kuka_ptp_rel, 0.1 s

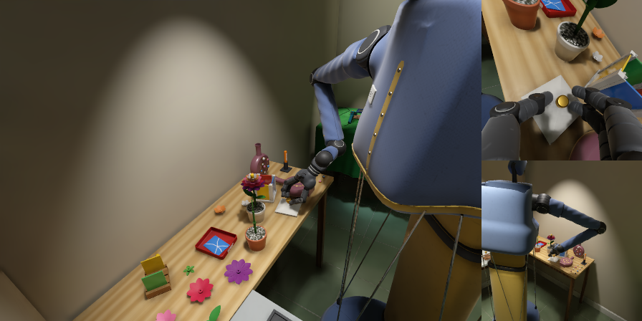R joints 38 72 -123 133 51 -45 113, 387 -332 70, 63 11 -77, 50 -82 29, 31, tips 0 -27 176, 15 27 177, -15 26 177. Torso joints 908. Base. Camera 415 698 883, 16 -86 -48, -99 -12 -12

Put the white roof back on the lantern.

PTP_REL {A1 0.03, A2 -0.03, A3 0.01, A4 -0.05, A5 -0.07, A6 -0.01, A7 0.07}
GRIP(28.1)
